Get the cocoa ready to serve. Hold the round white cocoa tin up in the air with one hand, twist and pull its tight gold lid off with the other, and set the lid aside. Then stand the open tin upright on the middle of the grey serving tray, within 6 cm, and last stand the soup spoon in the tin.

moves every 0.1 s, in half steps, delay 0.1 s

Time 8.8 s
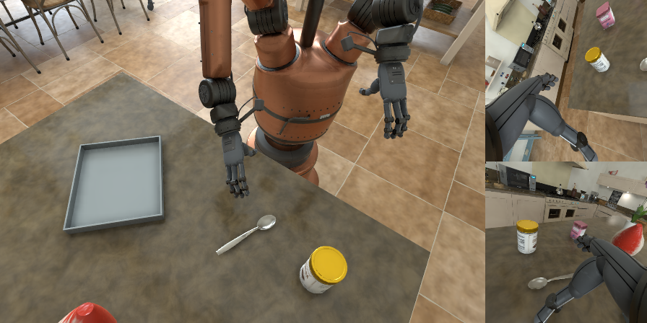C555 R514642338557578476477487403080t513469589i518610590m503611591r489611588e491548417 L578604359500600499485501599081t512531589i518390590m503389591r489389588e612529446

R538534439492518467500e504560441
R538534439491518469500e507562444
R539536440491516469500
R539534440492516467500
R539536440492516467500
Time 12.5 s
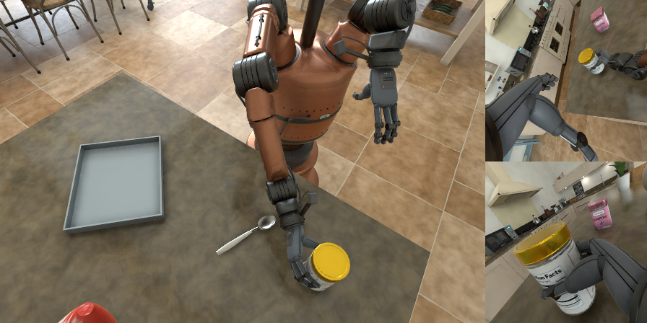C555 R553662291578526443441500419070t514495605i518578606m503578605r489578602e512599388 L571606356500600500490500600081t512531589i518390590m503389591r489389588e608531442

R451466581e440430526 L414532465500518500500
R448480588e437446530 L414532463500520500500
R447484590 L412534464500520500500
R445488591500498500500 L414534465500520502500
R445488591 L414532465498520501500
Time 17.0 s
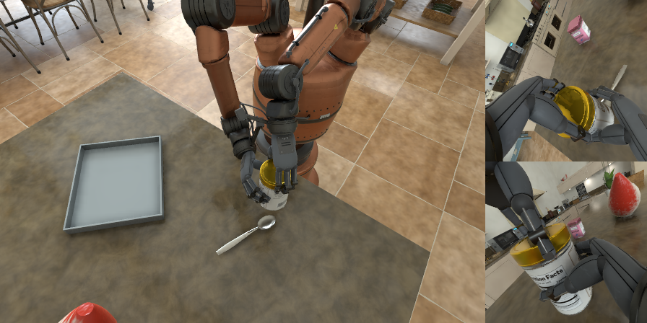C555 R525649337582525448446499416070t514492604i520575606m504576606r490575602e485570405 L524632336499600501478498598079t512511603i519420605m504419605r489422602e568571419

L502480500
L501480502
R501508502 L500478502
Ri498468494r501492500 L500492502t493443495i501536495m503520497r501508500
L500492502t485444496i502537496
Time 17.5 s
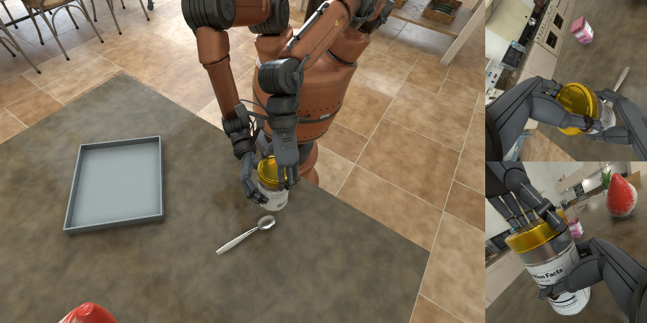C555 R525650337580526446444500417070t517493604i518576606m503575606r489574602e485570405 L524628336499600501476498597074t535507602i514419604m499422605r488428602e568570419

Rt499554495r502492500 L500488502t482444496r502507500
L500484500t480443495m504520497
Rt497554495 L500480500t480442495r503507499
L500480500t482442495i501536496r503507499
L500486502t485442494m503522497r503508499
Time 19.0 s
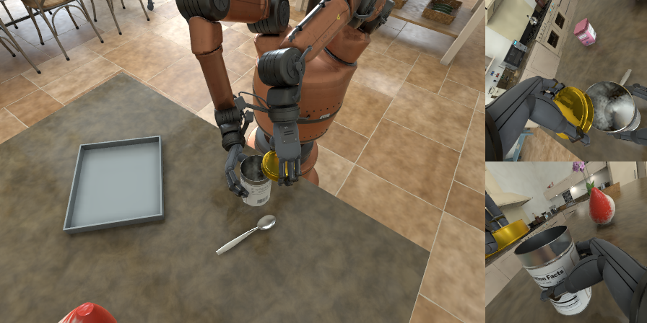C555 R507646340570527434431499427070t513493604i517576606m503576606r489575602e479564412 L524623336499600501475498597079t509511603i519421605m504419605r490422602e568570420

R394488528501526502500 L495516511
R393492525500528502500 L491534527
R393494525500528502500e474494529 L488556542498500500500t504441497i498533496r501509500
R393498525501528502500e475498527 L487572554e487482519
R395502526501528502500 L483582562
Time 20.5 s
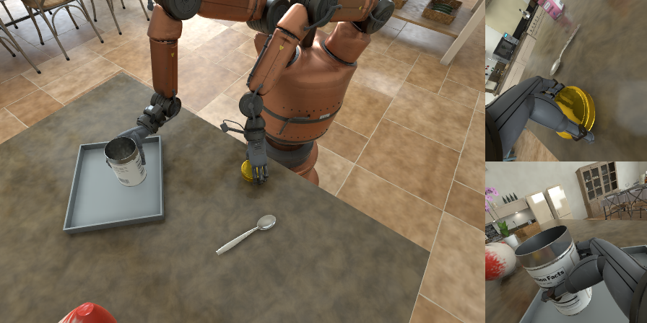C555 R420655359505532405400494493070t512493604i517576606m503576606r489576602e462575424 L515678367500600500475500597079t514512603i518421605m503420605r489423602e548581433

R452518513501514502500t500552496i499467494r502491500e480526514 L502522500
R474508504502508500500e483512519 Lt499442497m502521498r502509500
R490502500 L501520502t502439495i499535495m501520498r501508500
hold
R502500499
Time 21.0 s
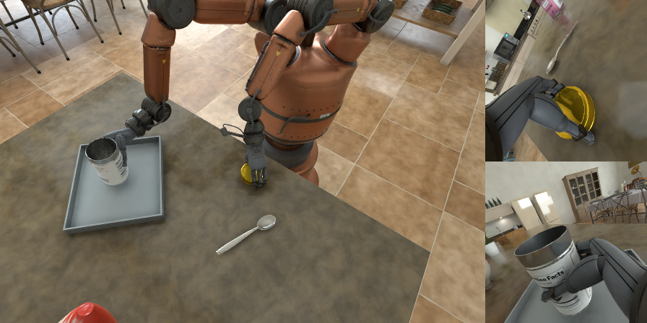C555 R411658361496532405400493502070t512493604i517576606m503576606r489576602e459579426 L514680367500600499475501597079t514512603i517421605m502420605r489424602e548582433

R500502498 Lt501453501i500527498m501516499r501506500
R500512498 Lt500484504i500509501m500505501r500502500
R500524498 L504514501t500501499i500499500m500499500r500499500
R500536498 L502496500t500503498i499497500m500497500r500497500
R499540498t501552496 L502470500t500504498i500495500m500494501r500494500
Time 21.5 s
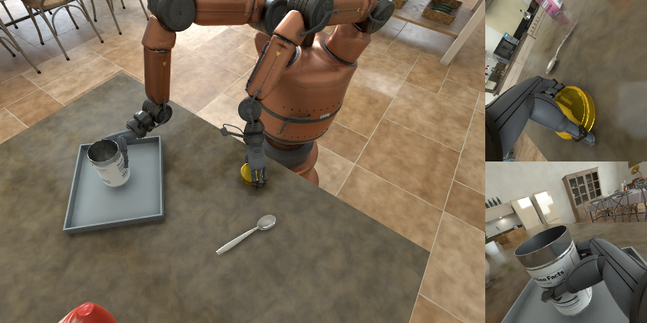C555 R411662361496532405400493502070t512493604i517576606m503576606r489576602e459583425 L514680367500600499475501597081t514515602i518420605m502420604r489423602e548582433

R500534500 L502430500t499510493i500480493m500481495r501479495
R501520502 L501406502t497510494i500484494m501484496r501482495
R501514502 L501416502t499503497i500489495m501489496r501486496e526442502
R502516500 L500442500t501496502i500498499e521462499
R502514500 L500470498t502495503e513480499
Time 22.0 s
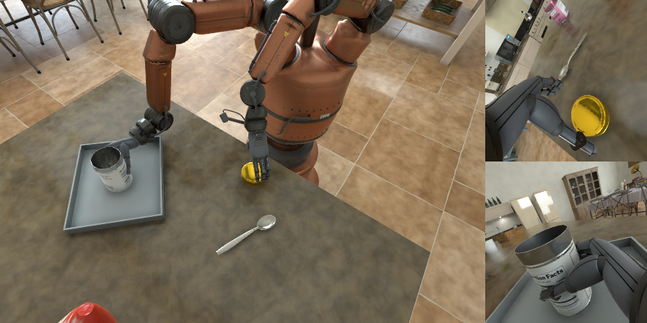C555 R411668360496531405400493502070t516493604i517576606m503576606r489575602e458588424 L515662367500600500475500597081t512523596i518402599m503402601r490403598e553568434

hold
Lt499499500m500501500
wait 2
Rt494552495m501481496
L497500497
hold
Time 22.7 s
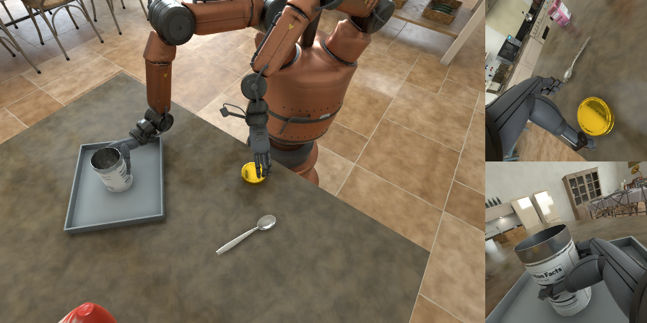C555 R411668360496531405400493502070t517493604i517576606m503576606r490575602e458588424 L515660367500600500475500597081t513519599i518403600m503403600r490402598e554567434

hold
Rt493553495m501481496
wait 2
Rt495527502i500483499m501490499r500496500
Rt501500500i500499500m499500500r500499500
R502510500t500498499i500502500m500502500r500502500
R501506502t499496498i499504500m500504500r500504500
R503488505t497493496i499513498m500517498r500513500
R502462511t497482489i500530486m500529489r500531488
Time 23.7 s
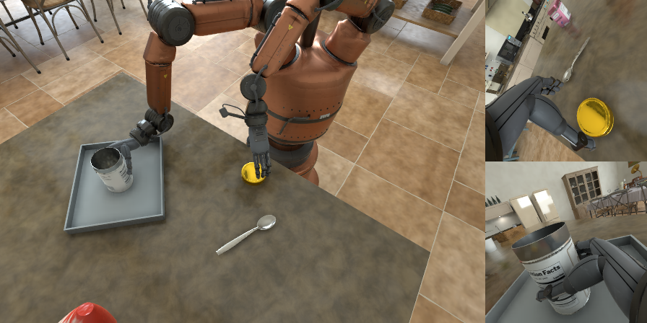C555 R411670360496532405400493502076t518490603i518579605m504578606r490577602e458589424 L514660367500600500475500597081t513519599i518403600m503403600r490402598e554568434

R502434517t494481488i500526487m500527487
R503416523t497486490i500520487m500516489r500522486
R502408525i500508493m500509492
R501412523t501498497
R502430517
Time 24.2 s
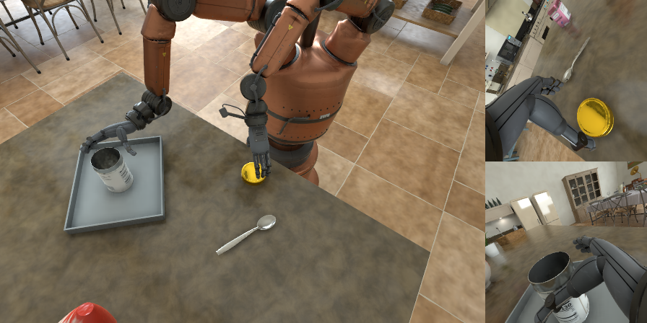C555 R411650366496532405400493502080t513470590i518609591m503609592r490610588e462568430 L514660367500600500475500597081t513519599i518403600m503403600r490402598e554568434

R501454513t500499499
R501476506
hold
hold
hold
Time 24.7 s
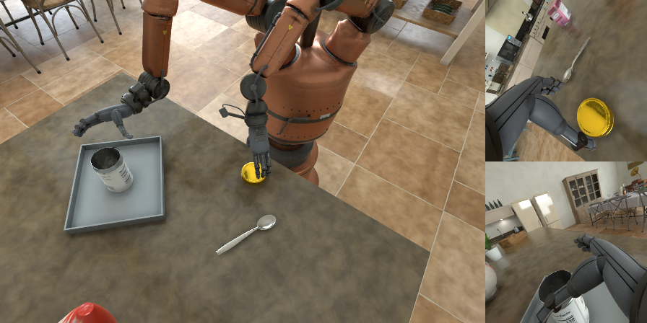C555 R411641368496532405400493502080t513469589i518610590m503611590r490611587e463562432 L514660367500600500475500597081t513519599i518403600m503403600r490402598e554568434

Ri500499501m500499501
Rt500504504i498495505m500487505r500492505
Rt500511509i496487510m500450502r499464510
Rt501517512i496482512m501432482r501431491
Rt502516510i497483510m502442468r502433471
Rt502512506m502471471r501458462
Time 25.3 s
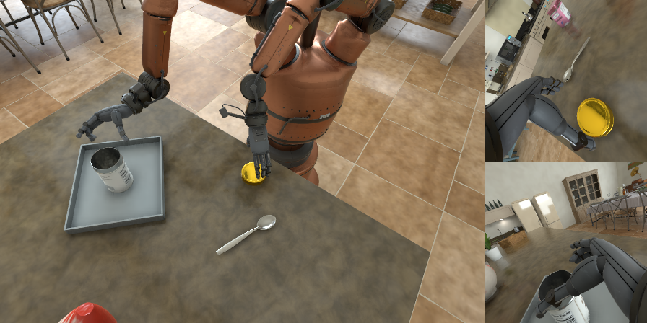C555 R411641368496532405400493502074t514483600i514594602m504546579r491547585e463562432 L514660367500600500475500597081t513519599i518403600m503403600r490402598e554568434

Rt499506503i499495502r500486475
Rm500498495r501497488
Rm500499497r501499495
R505498497501496502500t500509500i500493500r501500496 L512498503500498500500
R515498491502490507500t500514496i500487492 L532494506500496500500
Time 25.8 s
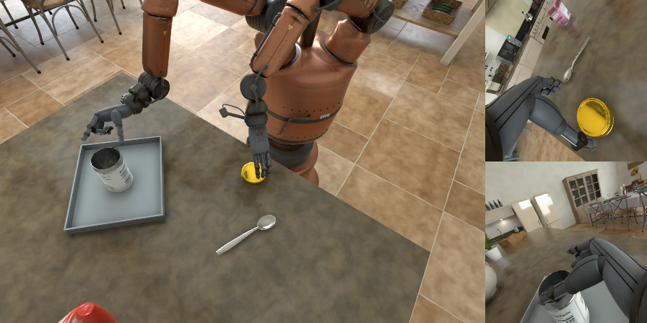C555 R412641368497532405400493501058t513491603i513586605m505537563r492533557e463562432 L515660367500600500474500597081t513519599i518403600m503403600r490402598e554567434

R527498482507484512500t500516490i500488491e500500500 L560488508500494500500
R541500475510476517500t500513487i500489486 L585484513500492500500
R546498470512472519500t500511490i500491492 L601480516498490500500
R549500467513470522500t501511495i501490496 L607480518500490500500
R549502467513470522500 L607480518500490498500
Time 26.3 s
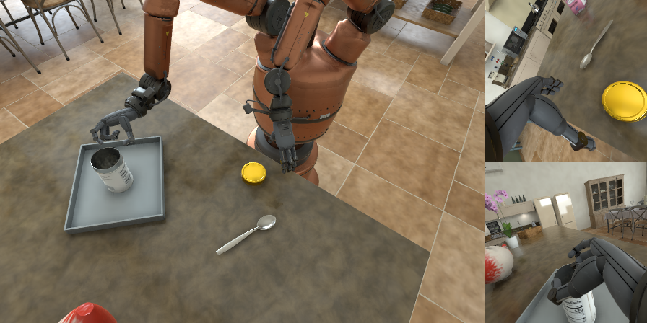C555 R422642361511542410405478478026t513512591i513566592m505537563r492534556e465562431 L538656371499600500467500595081t513519599i518403600m503403600r490402598e560554439

R549504467513470522500t500508498i501492498m500500499r500500499 L605482516500490498500
R550504465513470522500t500502500i500497500r499500500 L589484514500490500500e523468514
R549506467513470522500i500498500 L567488510500492500500e518478509
R550506465513470522500 L542492506e511488505
R550508465514470520500t500504499i501493498r500500499
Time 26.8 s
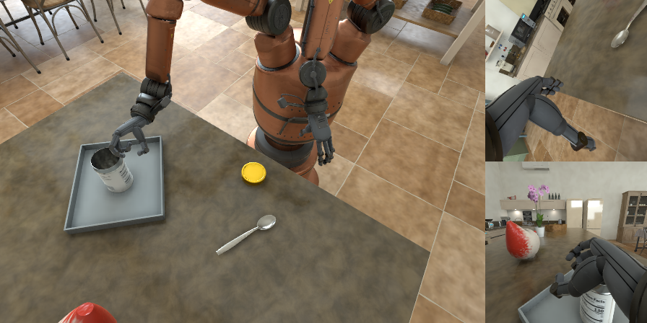C555 R435644353524554420419466452018t514518591i514560592m505537562r491534556e467562428 L558653374500600500461500592081t513519599i518403600m503403600r490402598e564547443

R549510467514470520500t501515495i503485493m500500498r500500498 L502498500
R549512467513470522500t500501500i500501500m500500501r501500500 L500500500
R550514465513470522500m500500501r500500501
R552514465513470522500
R552514465513470522500
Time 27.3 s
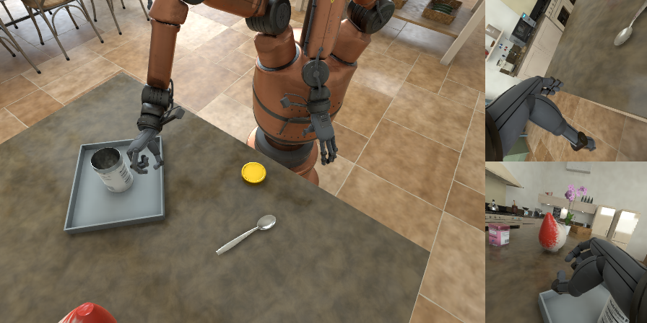C555 R450648343533571438447460426014t514521590i514558591m505537562r491534555e471562422 L559653374500600500461500592081t513519599i518403600m503403600r490402598e565547443

R552516465514472520500
R552520465514472520500
R552520465513470522500
R552522465513470522500
R552524465513470522500
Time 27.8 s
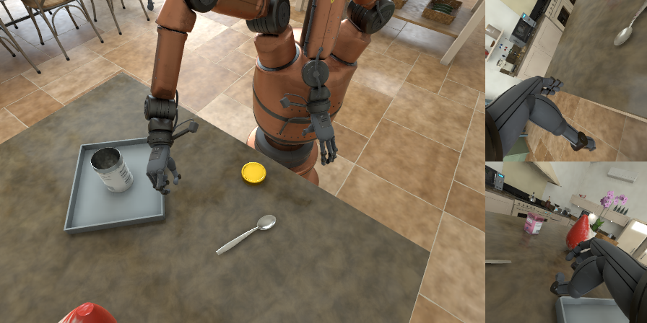C555 R463653335533583455474462411016t514519591i514560591m505537562r491534556e475564416 L559653374500600500461500592081t513519599i518403600m503403600r490402598e565547443

R552524465512470519500
R554524466512470519500
R554528466513470522500
R554530466513470522500
R554530466513472522500
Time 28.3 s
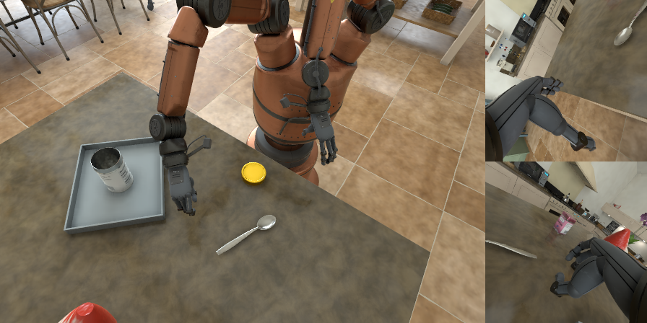C555 R478662326525594476511472404016t514519591i514560591m505537562r491534556e484569406 L559653374500600500461500592081t513519599i518403600m503403600r490402598e565547443

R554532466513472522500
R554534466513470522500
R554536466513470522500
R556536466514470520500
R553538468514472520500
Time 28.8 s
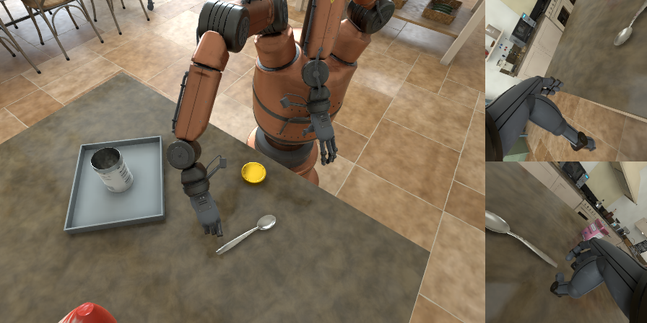C555 R492671317510599493541489409016t514519591i514560591m505537562r491534556e496579395 L559653374500600500461500592081t513519599i518403600m503403600r490402598e565547443

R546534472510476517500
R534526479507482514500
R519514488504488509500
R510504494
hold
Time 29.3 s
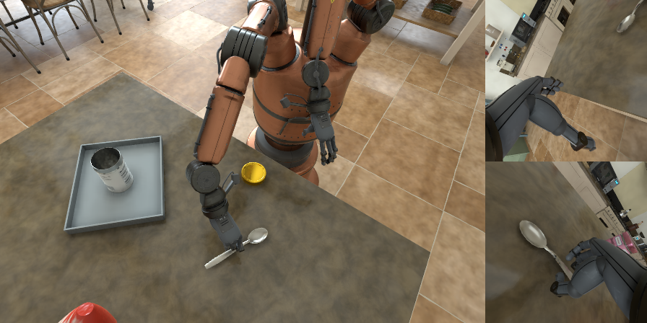C555 R499677312500600500555500416016t514519591i514560591m505537562r491534556e505588390 L559653374500600500461500592081t513519599i518403600m503403600r490402598e565547443

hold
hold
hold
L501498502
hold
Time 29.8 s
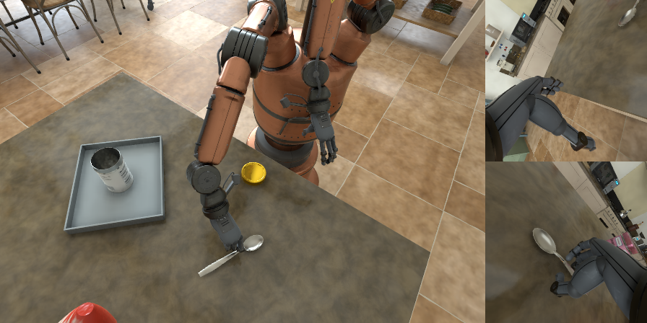C555 R499677312500600500555500416016t514519591i514560591m505537562r491534556e505588390 L559653374500600500461500592081t513519599i518403600m503403600r490402598e565547443

hold
hold
R508494510502498500500t499490501i498512502
R518488521502496500500t499485508i498520512
R528480529502494500500t500480512i499528512
R534478537501494502500t501478511
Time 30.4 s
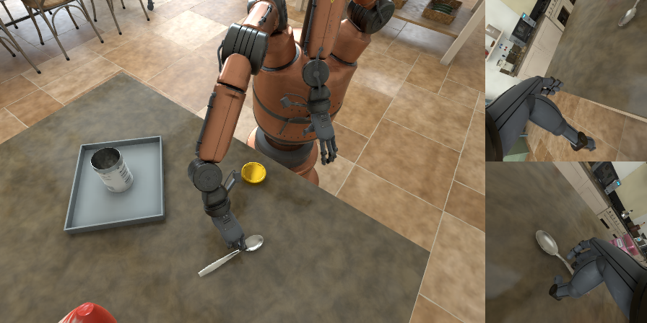C555 R502676315500600501556501417034t513509595i512574600m505537562r491534556e506582391 L559652374500600500461500592081t513519599i518403600m503403600r490402598e565547443

R529480532501494502500
R521484524502496500500t500491501
R509492513502498500500t499497499
hold
Rt499499500
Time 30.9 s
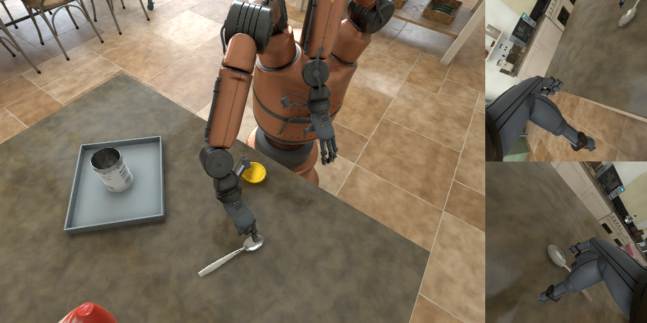C555 R507672321498600502559502419060t513490603i513589604m505537562r491534556e507575393 L559652374500600500461500592081t513519599i518403600m503403600r490402598e565547443

hold
hold
R498518500
R499536498
R499544498
R500542500
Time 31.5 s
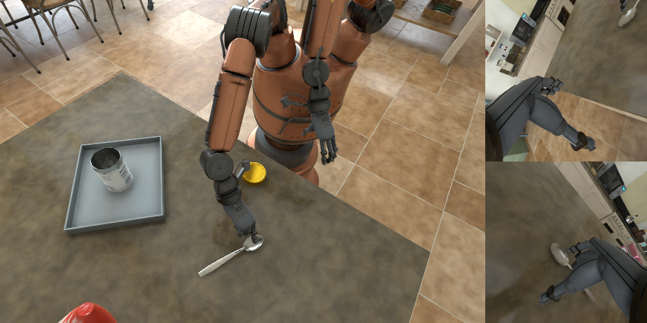C555 R507676321498600502559503419061t512489603i513589604m505537562r491534556e507578392 L559652374500600500461500592081t513519599i518403600m503403600r490402598e565547443

R506530508
R513518515
R529516532i501498501
R542514545e504472507
R551512554i504494503
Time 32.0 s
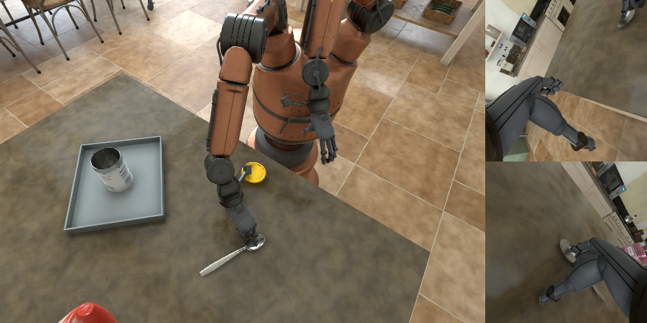C555 R511682324499600500559501419063t512489603i509594601m505537562r491534556e504578393 L559652374500600500461500592081t513519599i518403600m503403600r490402598e565547443

R550510556i505493504
R541510549i506491504
R532510539i506491504
R520512526i506491504
Ri505492503
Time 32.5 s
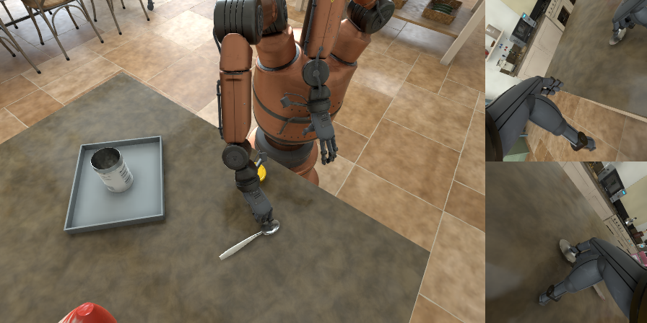C555 R520681334499600500559500419062t512489603i511591603m505537562r491534556e501572396 L559652374500600500461500592081t513519599i518403600m503403600r490402598e565547443

Ri505492503
hold
hold
hold
hold
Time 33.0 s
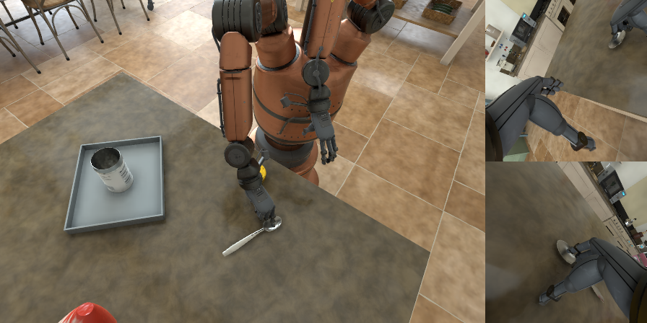C555 R521681335500600500559500419060t512489603i514587605m505537562r491534556e501572396 L559652374500600500461500592081t513519599i518403600m503403600r490402598e565547443

Ri502497501
Rt500501500i501495501
R498506508t500508500i499490497
R498488508t500511496i499487491
R490472491t500514491i499488493
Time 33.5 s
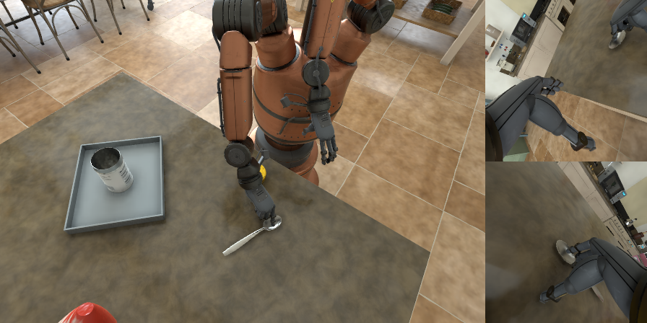C555 R521680335500600500559500419054t513494604i513584605m505537562r491534556e501572396 L559652374500600500461500592081t513519599i518403600m503403600r490402598e565547443

R476464465502502500500t500514487i499490488
R461474441500504500500t500512490i500490493
R452494426500506500500t501512494i501490495
R449508422498506500500t501510498i501492498
R449510424498506500500t501510498i501492497m500500499r500500499
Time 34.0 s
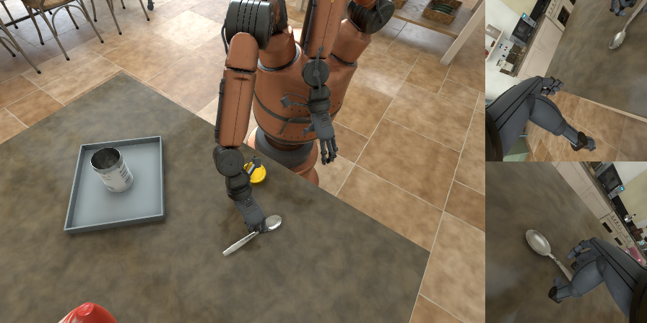C555 R511676320499600501556501417022t513515591i514563592m505537562r491534556e507577392 L559652374500600500461500592081t513519599i518403600m503403600r490402598e565547443

R456508438t500502500i500497500m500499500r501500500
R470504456498504500500m500499500
R484502473t500499500m500500501
R493500488t500503499i501494498m500500499
Rt502514495i503485493m500500498r499500498
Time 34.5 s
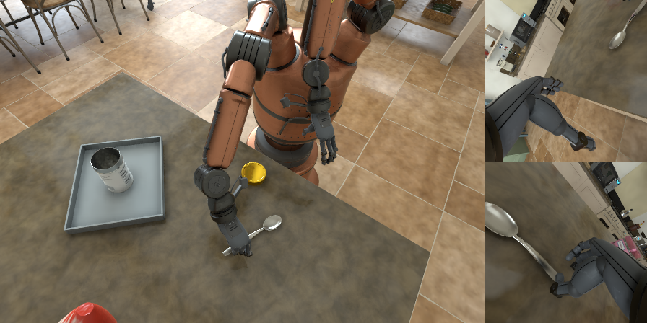C555 R504677309500600501554501416017t514518590i514560592m505536562r492534555e507589389 L559652374500600500461500592081t513519599i518403600m503403600r490402598e565547443

Rt501500500i500501500m500501500r499500500
Rt500497501m500500501
R501510502500498500500r500500501
R505526505500496500500
R505538505500496500500
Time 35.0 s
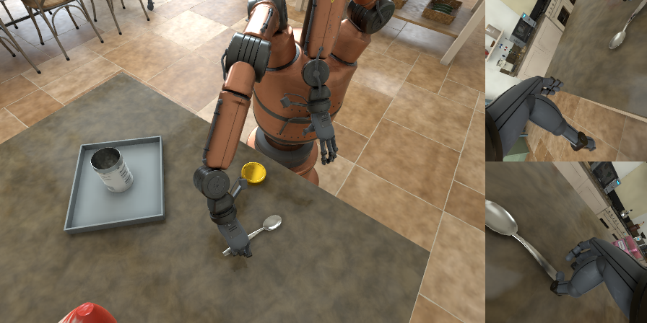C555 R504680309500600500555501417016t514520590i514560591m505536562r491534555e507592389 L559652374500600500461500592081t513519599i518403600m503403600r490402598e565547443

R501538502
R500532502
R500524502
R500518502
R500518502
